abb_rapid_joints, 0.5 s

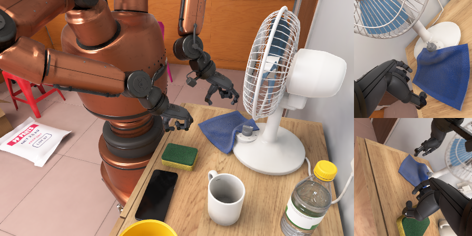R joints -93 -70 -131 127 37 -26 -142, 351 -271 55, 0 -1 -100, 87 49 0, 12, tips 14 22 90, 15 56 92, 5 36 62, -8 34 55. L joints -28 80 12 92 -107 54 138, 457 -135 81, 1 0 -100, -97 -24 -1, 40, tips 13 -3 98, 13 -75 98, 5 -37 62, -9 -34 55. Torso joints 244. Camera 548 -778 543, -28 72 -63, 95 32 -6
T_ROB_R: MoveAbsJ [-92.9,-70.4,-130.8,127.1,37.0,-26.5,-142.0], vmax, fine, tool0;
T_ROB_R: g_MoveTo 11.6;
T_ROB_R: Set_thumb [14.3,22.0,90.1];
T_ROB_R: Set_index [14.8,56.3,91.7];
T_ROB_R: Set_middle [5.3,36.1,62.2];
T_ROB_R: Set_ring [-8.2,33.7,55.3];
T_ROB_L: MoveAbsJ [-27.6,80.4,12.0,92.1,-107.0,54.0,137.8], vmax, fine, tool0;
T_ROB_L: g_MoveTo 40.4;
T_ROB_L: Set_thumb [12.7,-3.1,97.7];
T_ROB_L: Set_index [12.5,-75.4,98.3];
T_ROB_L: Set_middle [5.3,-36.9,62.3];
T_ROB_L: Set_ring [-8.6,-33.7,55.4];
Set_torso [244.1];

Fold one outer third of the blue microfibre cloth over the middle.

T_ROB_R: MoveAbsJ [-91.4,-69.2,-129.9,128.2,37.2,-26.5,-141.2], vmax, fine, tool0;
T_ROB_R: Set_thumb [14.4,21.8,90.1];
T_ROB_R: Set_index [14.5,55.8,91.4];
T_ROB_R: Set_middle [5.4,36.1,62.0];
T_ROB_L: MoveAbsJ [-26.3,84.6,12.1,80.3,-100.1,54.5,131.3], vmax, fine, tool0;
T_ROB_L: g_MoveTo 40.7;
T_ROB_L: Set_thumb [12.6,-3.3,97.5];
T_ROB_L: Set_index [12.6,-75.7,98.4];
T_ROB_L: Set_middle [5.3,-36.9,62.4];
T_ROB_L: Set_ring [-8.6,-34.2,54.8];
